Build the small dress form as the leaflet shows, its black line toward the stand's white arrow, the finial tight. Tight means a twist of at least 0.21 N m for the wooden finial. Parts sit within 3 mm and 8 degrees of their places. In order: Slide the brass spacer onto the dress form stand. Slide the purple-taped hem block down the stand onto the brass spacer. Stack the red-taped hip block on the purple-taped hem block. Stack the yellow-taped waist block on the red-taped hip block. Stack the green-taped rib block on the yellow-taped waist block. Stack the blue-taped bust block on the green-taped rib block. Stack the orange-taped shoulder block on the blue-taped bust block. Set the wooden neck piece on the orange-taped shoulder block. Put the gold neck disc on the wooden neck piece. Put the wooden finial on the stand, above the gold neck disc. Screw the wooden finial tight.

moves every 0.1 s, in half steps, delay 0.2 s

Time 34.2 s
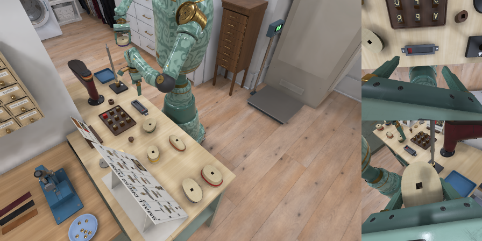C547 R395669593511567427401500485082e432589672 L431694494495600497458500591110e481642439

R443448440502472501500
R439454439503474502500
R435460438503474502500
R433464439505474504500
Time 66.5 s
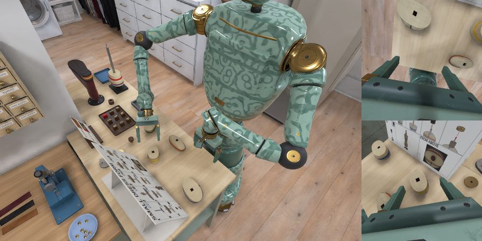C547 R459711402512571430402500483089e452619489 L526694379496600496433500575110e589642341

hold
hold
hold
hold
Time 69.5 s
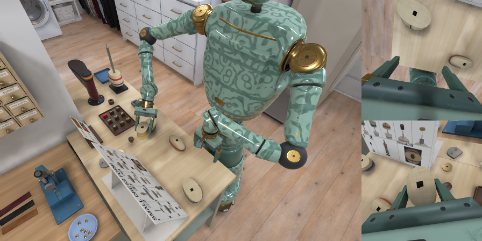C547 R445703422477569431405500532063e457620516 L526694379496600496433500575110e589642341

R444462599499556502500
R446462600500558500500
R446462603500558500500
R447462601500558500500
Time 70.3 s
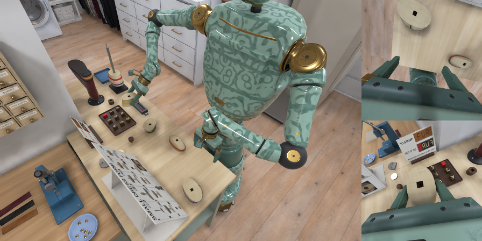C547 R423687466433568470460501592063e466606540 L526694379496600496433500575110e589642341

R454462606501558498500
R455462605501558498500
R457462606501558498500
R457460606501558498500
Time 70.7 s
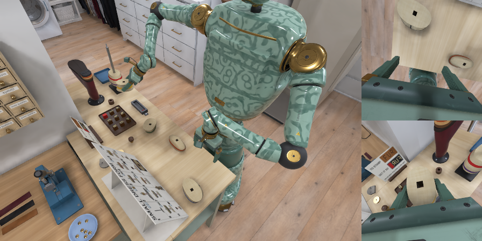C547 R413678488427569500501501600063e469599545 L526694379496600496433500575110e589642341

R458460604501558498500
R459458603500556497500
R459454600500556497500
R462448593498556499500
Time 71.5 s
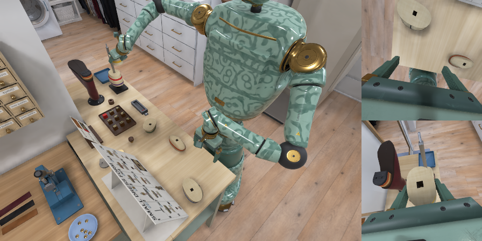C547 R397659527449570550571501571063e472592548 L526694379496600496433500575110e589642341

R499490504
hold
hold
R498474503
R494448508
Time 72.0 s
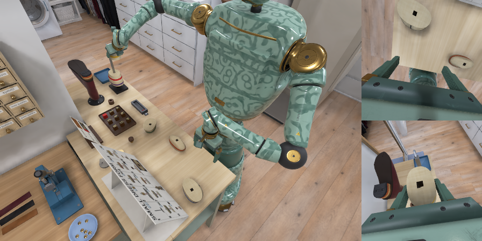C547 R396656530453571553576501565063e471592547 L526694379496600496433500575110e589642341

R484426520
R470422535
R456438552
R448460559
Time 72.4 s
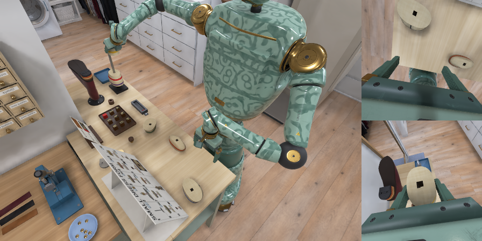C547 R394645533453571553576501565063e473589549 L526694379496600496433500575110e589642341

R455486551502500501500
R469508536
R484522520
R494528508
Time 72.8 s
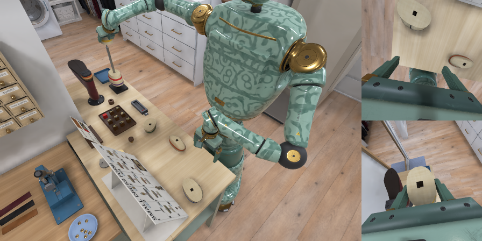C547 R385638543454571553576500565063e473589549 L526694379496600496433500575110e589642341

R500532500
R501532498
R501530498
R502530501
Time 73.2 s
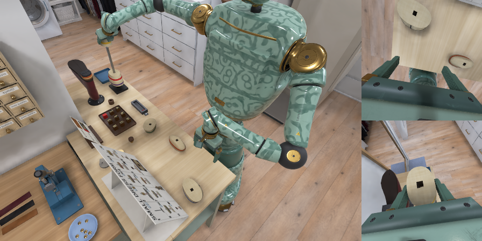C547 R383644545453570554576500565063e472591548 L526694379496600496433500575110e589642341

R502534501
R501538498
R500554500
R500570500
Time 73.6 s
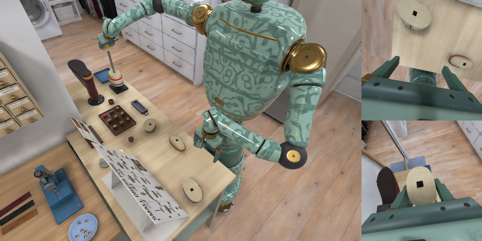C547 R383651545453570554576501565063e471593546 L526694379496600496433500575110e589642341

R500586500
R500600500
R500606500e476542469
R500602500
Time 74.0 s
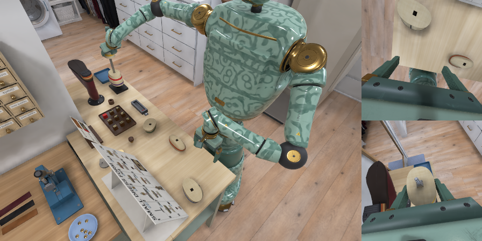C547 R383665545453570554576500565063e468597544 L526694379495600496433500575110e589642341

R500586500
R503574500
R503552500
R503534500
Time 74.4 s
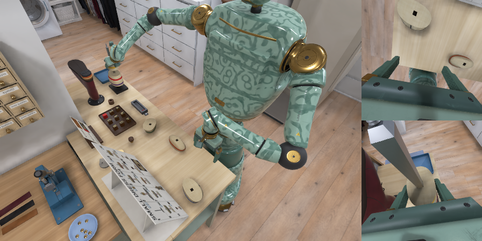C547 R383688545453570554576500565063e463608536 L526694379496600496433500575110e589642341

R502514501
R500504500
hold
hold
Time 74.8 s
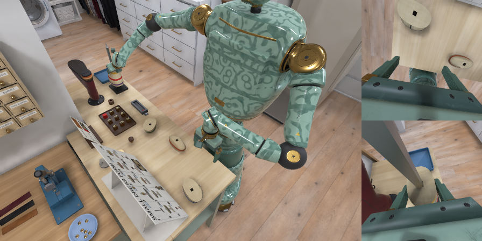C547 R383695546453570554576500565063e463611533 L526694379496600496433500575110e589642341

R501498498500500500516
hold
hold
hold
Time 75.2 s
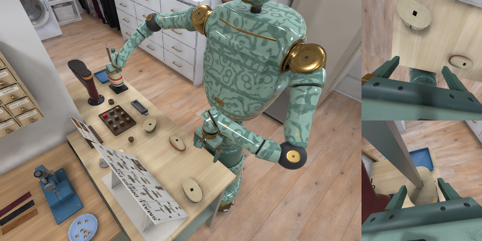C547 R383695545453570554576500565079e463611533 L526694379496600496433500575110e589642341

R507490495
R518474481
R527458466500494500500
R536448452498484499500
R539456441498470499506
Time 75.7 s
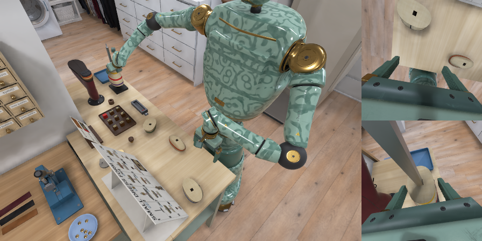C547 R384692543453570554576500565079e463609535 L526694379496600496433500575110e589642341

R539474431498456499500
R540496424498448496512
R541510420498444496500
R542520418498444496503
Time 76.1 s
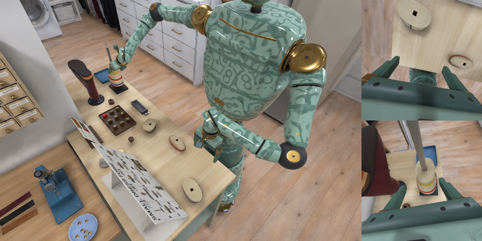C547 R393684529442571540557501582092e469599544 L526694379496600496433500575110e589642341

R546524416498444496500
R547526415500444497500
R550530415500444497500
R553530414500444497500
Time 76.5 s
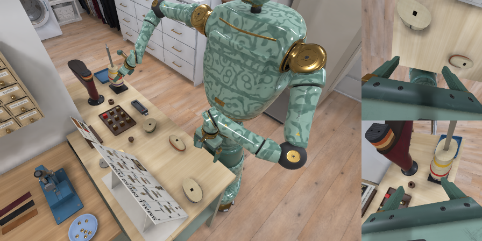C547 R402688512433573513520500598094e471598546 L526694379496600496433500575110e589642341

R554530416500446497500
R557528415498446499500
R562528416498446499500
R566526417500444500500
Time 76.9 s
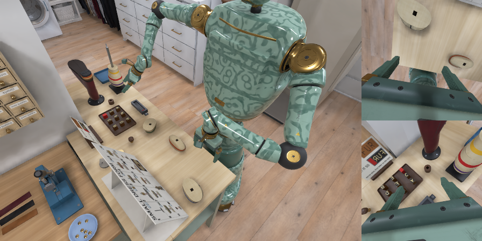C547 R413694494434574487480499598094e470601545 L526694379496600496433500575110e589642341

R568524418499444502500
R569522420497446500500
R574522420497446500500
R575524422496446502500
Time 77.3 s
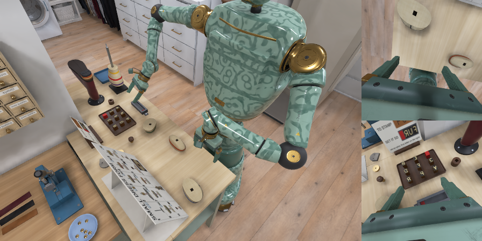C547 R427700476445574462442499582094e469606543 L526694379496600496433500575110e589642341

R577526423496446502500e489530476
R574530426496446502500
R566536430496448502500
R552542444496458502500
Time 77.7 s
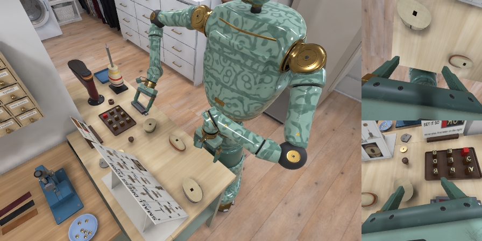C547 R441705462461573444418500557094e467610540 L526694379496600496433500575110e589642341

R531542461497468500500
R515534481500480500500
R505516494
hold
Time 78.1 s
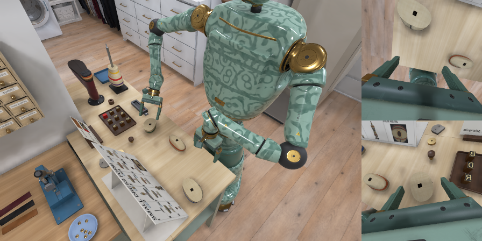C547 R452714449481571432404500527094e466621533 L526694379496600496433500575110e589642341

hold
R496520486
R493542477
R496552479
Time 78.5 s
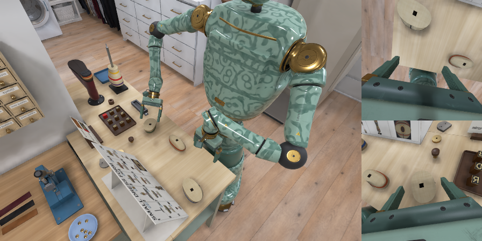C547 R452716448482571432403500525094e466621532 L526694379496600496433500575110e589642341

R498548493
R500536500
R502524501500500500460
R500512500500500500460
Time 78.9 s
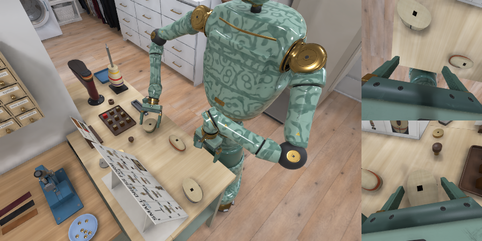C547 R451726445482571432403500525094e470632528 L526694379496600496433500575110e589642341

R499504502500500500460
R499502502500500500490
R499500502500500500490
R499482502500502500490
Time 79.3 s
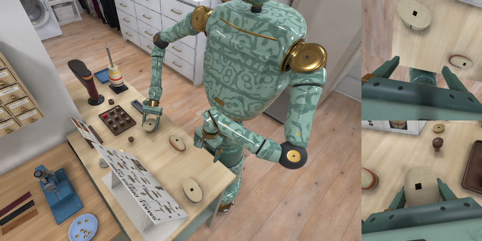C547 R451728445482571432403500525070e471634528 L526694379495600496433500575110e589642341

R498458503500504500500
R485434519497520500500
R470422538494538501500
R455424559493550502500
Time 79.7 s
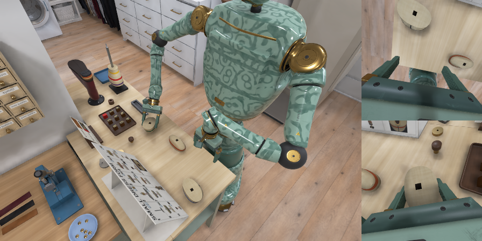C547 R450723445480571432404500528070e467627530 L526694379496600496433500575110e589642341

R446432572495554503500
R438440578495556503500
R437446583496558505500
R437448585498560503500
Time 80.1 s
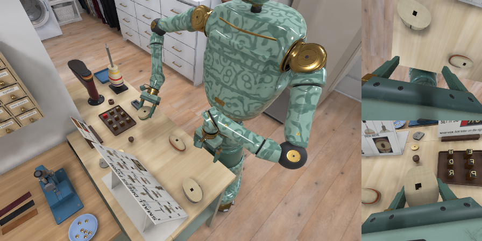C547 R442709456459568439417500556070e468618538 L526694379496600496434500575110e589642341

R437450585498560503500
R439450587500558503500
R439450589502558501500
R440448588500558500500
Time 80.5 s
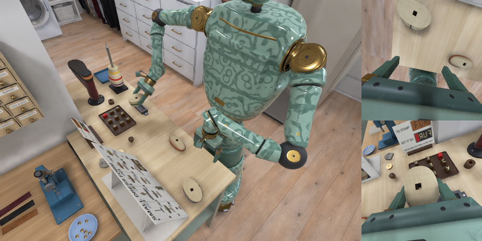C547 R427697476433565464453500588070e470606544 L526694379496600496433500575110e589642341

R443446588500560500500
R446446587501560498500
R447446586501560496500
R449444587501558496500
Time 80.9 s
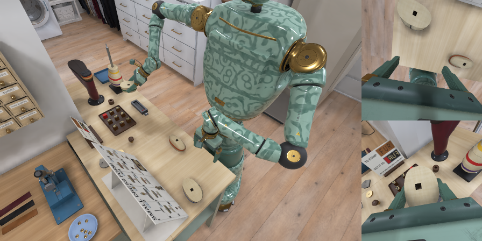C547 R415686495425566495493500600070e471597547 L526694379496600496433500575110e589642341

R453440585498558496500
R457436583498560496500
R461434579498560496500
R466430572498556496500
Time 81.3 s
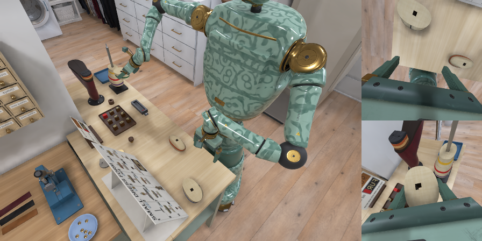C547 R405674513431568525535501594070e472591548 L526694379496600496433500575110e589642341

R470430563500552497500
R478438547498542499500
R488450528498530499500
R494470513500516500500
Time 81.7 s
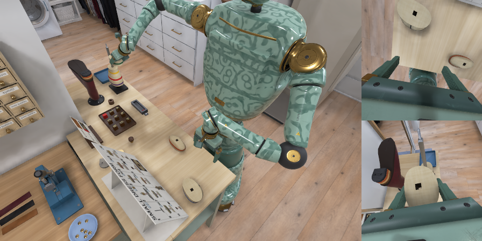C547 R399660528448570549569500573070e472590548 L526694379496600496433500575110e589642341

hold
hold
R498474503
R494448508
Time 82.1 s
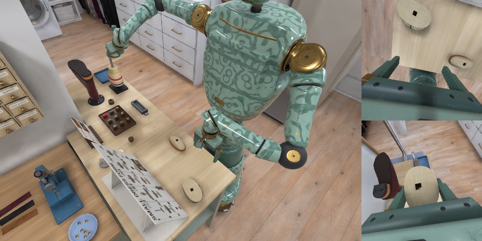C547 R397655530454571553576501565070e472590548 L526694379496600496433500575110e589642341

R481428523e511486512
R467426538
R452440554
R447466560502500501500
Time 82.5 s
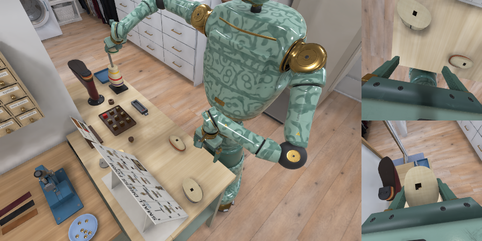C547 R395643533454571553576501565070e474587550 L526694379496600496433500575110e589642341

R456492549
R469510536
R485522519
R495528506
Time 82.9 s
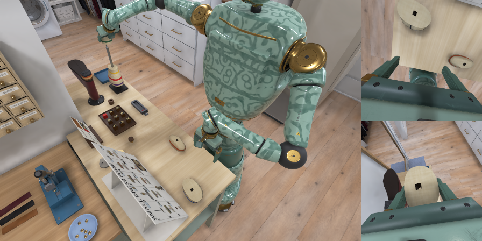C547 R385638545454571553576500565070e473588549 L526694379496600496433500575110e589642341

R500530500
R500530500
R502532501
R502532501
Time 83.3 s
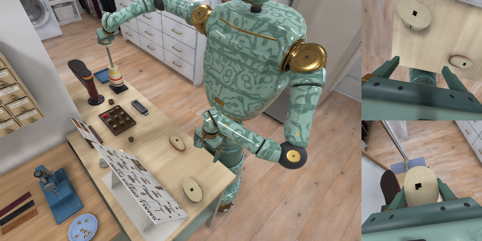C547 R383643546453570554576500565070e472589548 L526694379496600496433500575110e589642341

R501534498
R501540498
R499556502
R500570500
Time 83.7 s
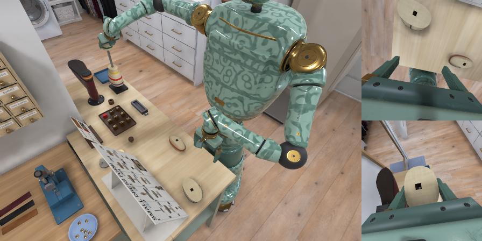C547 R384650546453570554576501565070e471591547 L526694379495600496433500575110e589642341

R500588500
R500598500
R500590500
R500574500
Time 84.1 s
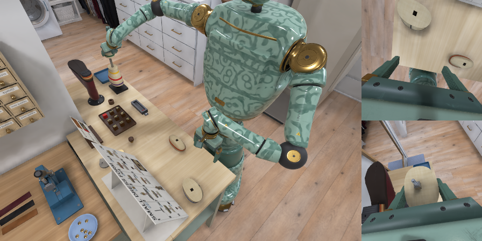C547 R383668546453570554576500565070e468599543 L526694379495600496433500575110e589642341

R500552500
R500534500
R500516500
hold
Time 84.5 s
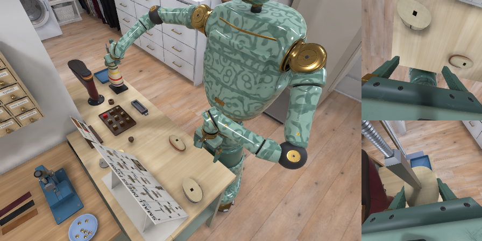C547 R383682546453570554576500565070e466606540 L526694379496600496433500575110e589642341

hold
R500500500498500499516
hold
hold
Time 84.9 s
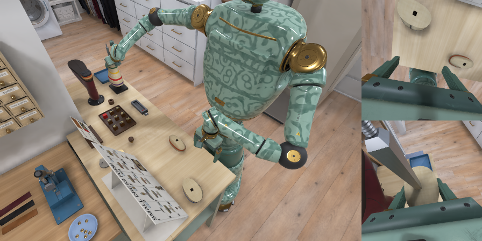C547 R383683546453570554576500565075e466606540 L526694379496600496433500575110e589642341

hold
R503496500
R510484490
R519472479
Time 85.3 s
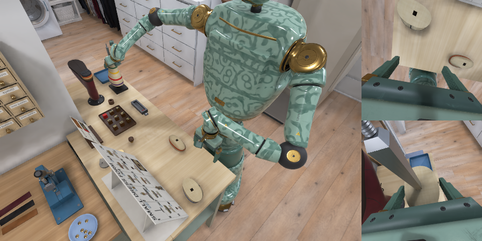C547 R383683546454571553576500565086e466606540 L526694379496600496433500575110e589642341

R531458468
R541454461500498500500
R550472460498496499500
R556494465497494498500
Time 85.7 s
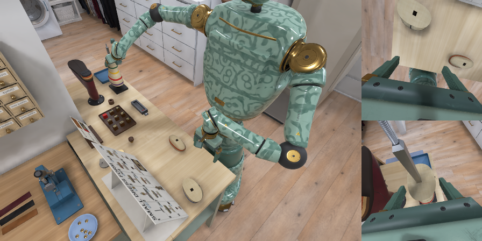C547 R389676540453571553575501566086e468600543 L526694379496600496433500575110e589642341

R550508473
R538510481498496499500
R520508491
R507502498500498497500
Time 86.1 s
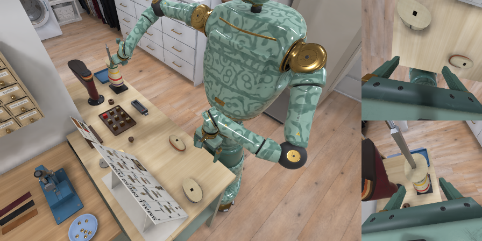C547 R399676534452572550573501569086e470596546 L526694379496600496433500575110e589642341

hold
hold
B500501501
B499506510
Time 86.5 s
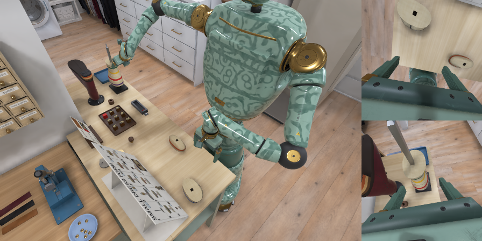C547 R400676534452572550572500569086e471595546 L526694379496600496433500575110e589642341

B497515526
B495525543
B493532556
B491537564
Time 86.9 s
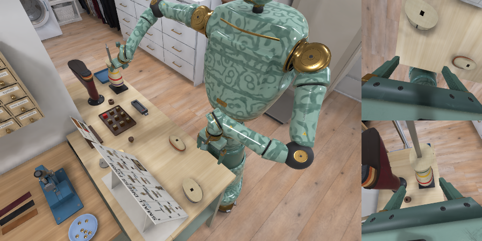C547 R398677519449573546567500574086e469595536 L535694373496600495429501570110e601642339

B491538566
B492535560
B494528549
B496519533
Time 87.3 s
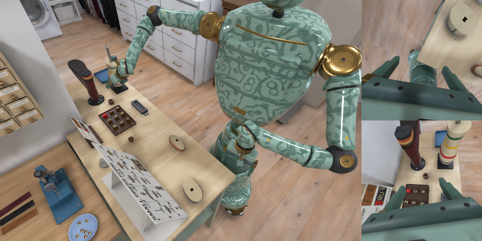C547 R403676476441572536552500585086e468595506 L564694358497600495417500555110e635642338

B498510517
B500507512
B502514523
B503524541
